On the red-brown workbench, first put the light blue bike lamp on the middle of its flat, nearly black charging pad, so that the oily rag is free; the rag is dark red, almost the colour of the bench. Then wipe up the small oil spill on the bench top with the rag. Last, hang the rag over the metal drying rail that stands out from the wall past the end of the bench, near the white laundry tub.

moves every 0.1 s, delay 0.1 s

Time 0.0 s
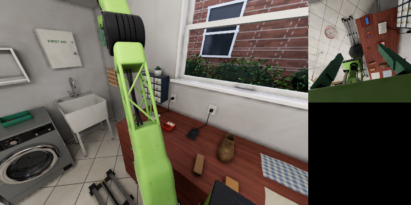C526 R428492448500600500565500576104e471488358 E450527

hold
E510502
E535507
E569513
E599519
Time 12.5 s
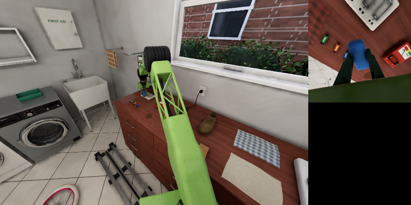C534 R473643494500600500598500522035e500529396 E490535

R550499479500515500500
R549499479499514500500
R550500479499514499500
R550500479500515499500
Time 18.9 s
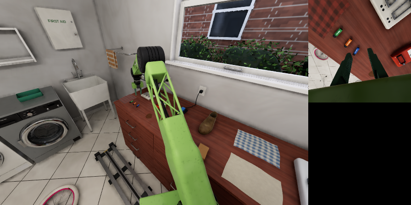C534 R453640492501600500593500537043e492529393 E490535

R448502518500485500500
R448503517500485500497
R449503517500485500500
R449505518501485501500
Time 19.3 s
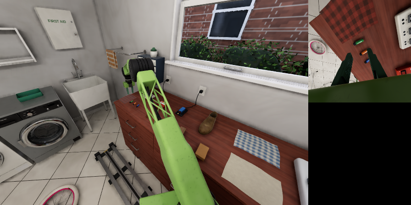C534 R430641500501600499582500557040e479543399 E490535

R452513516501485501500
R458522514500486500500
R470535511500491500500
R482543507
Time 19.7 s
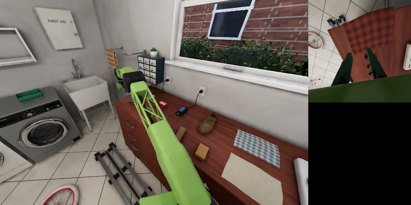C534 R411648507501600500568500574040e466564406 E490535

R493536503
R498525501
R500512500
hold
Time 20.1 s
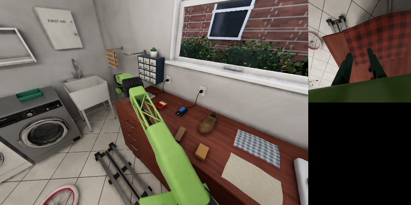C534 R407662508500600500567500574040e462575409 E490535

R500500500
hold
R500502500
R500508500
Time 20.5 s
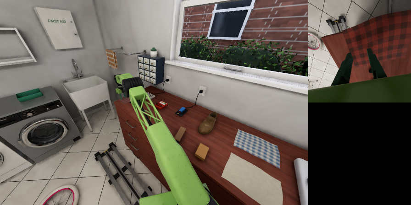C534 R407662508500600500567500574040e462575409 E490535

R500514500
R500515500
R501512500
R500510500
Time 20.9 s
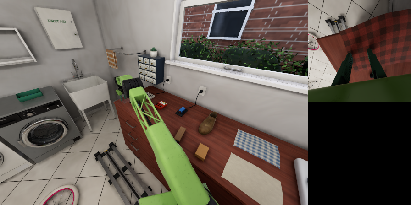C534 R407668508500600500567500574040e461577410 E490535

R500508500
R500505500
hold
hold
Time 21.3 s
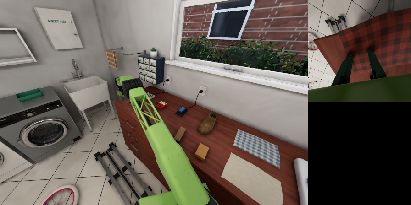C534 R407670508500600500567500574040e461578410 E490535

R500506500500500500490
R500507500500500500490
R500508500500500499490
R500508500500500499490
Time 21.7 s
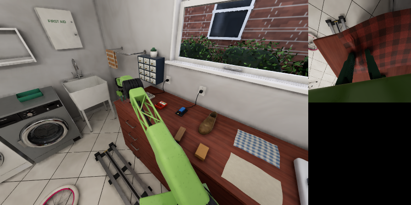C534 R407670508500600500567500574029e461578410 E490535

R500508500500500500490
R501507501500500500490
R501507501500500499491
R501505500500500499495
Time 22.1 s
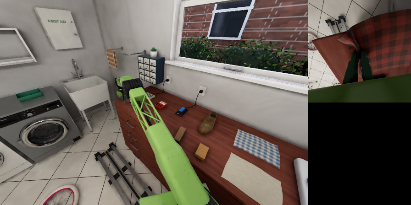C534 R407671508500600500567500574008e461578410 E490535

hold
hold
hold
R502490502
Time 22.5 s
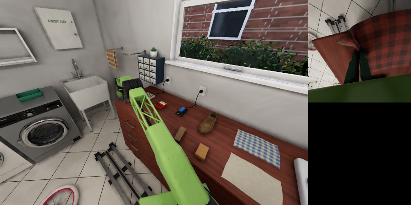C534 R407671508500600500567500574007e461578410 E490535

R503474503
R504457504
R504449505
R505446506
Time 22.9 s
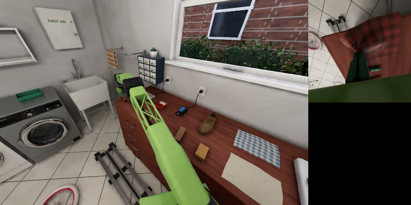C534 R409658509500600500567500574002e462575410 E490535

R506446504
R509450500500499500500
R514456495500497500500
R517468489500491500500
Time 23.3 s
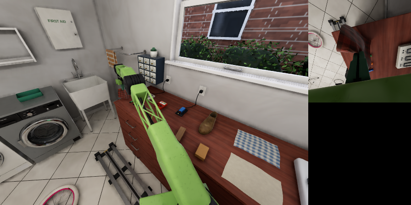C534 R412635510500600500566500575002e465570408 E490535

R519483483500484500500
R522494478500482500500
R525497475500482500500
R527499474500481500500
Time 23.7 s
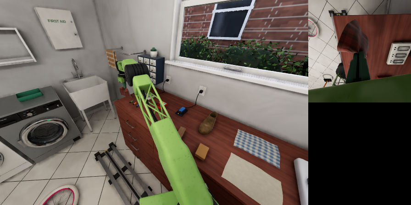C534 R421628502500600501547500588002e472551401 E490535

R527500474499481500500
R527500474499482500500
R526500474500482500500
R526500473500482500500
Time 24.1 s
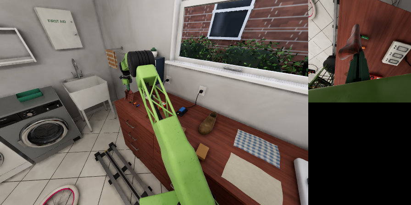C534 R433628491500600500521500598002e480533392 E490535

R526500473500482500500
R527500474500481499500
R527500473499481499500
R527500473499482500500
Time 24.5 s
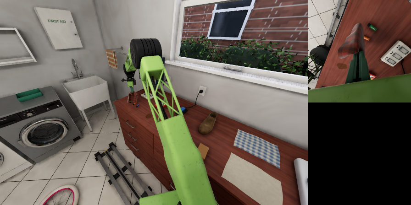C534 R445628479500600501492499600002e487520383 E490535

R526500474500482500500
R526499474500482500500
R526500474499482500500
R527501474499481499500
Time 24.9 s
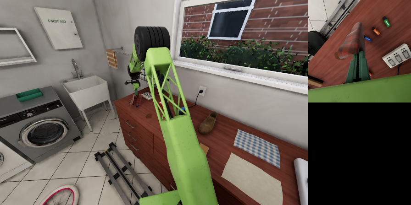C534 R456629467499600500465499594002e494510375 E490535

R527500473500481499500
R526501473500482500500
R526502474500482500500
R525507476500484500500
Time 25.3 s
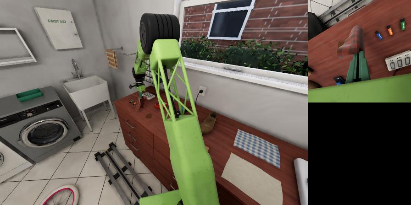C534 R468629455500600501440499580002e501501367 E490535

R523514477499487500500
R522525479499492500500
R521534480
R522536480
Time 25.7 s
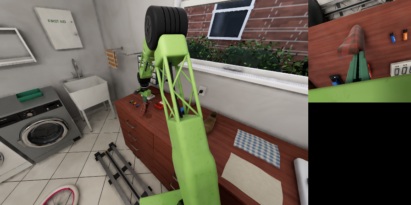C534 R478637445499600500427499569002e506497363 E490535

R523533479
R524529477
R523528478
R516529485
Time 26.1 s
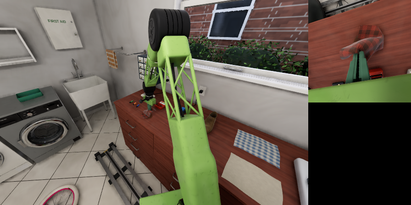C534 R488652435499600500428500569002e509499366 E490535

R507531494
R497530503
R492526507
R492521507
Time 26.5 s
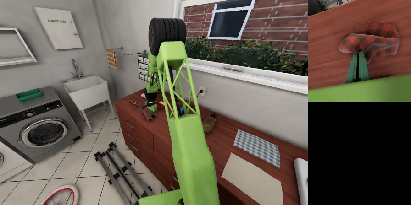C534 R490665434500600500428500569002e509504372 E490535

R495517504
R498510502
hold
R500501500
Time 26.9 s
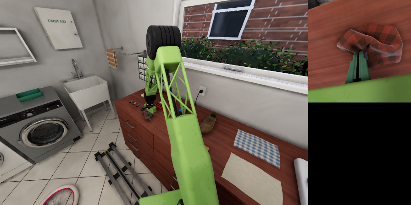C534 R488671435500600500428500569002e506509378 E490535

hold
hold
hold
R518501493
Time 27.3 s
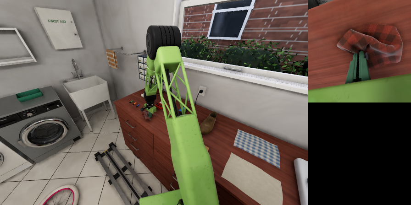C534 R488671435500600500428500569002e506509378 E490535

R531502485
R518501479
R492501480
R474501491
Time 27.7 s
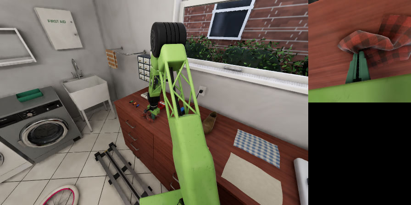C534 R495671429499600500428499569002e510506376 E490535

R467501506
R470501522
R479501531
R496501531
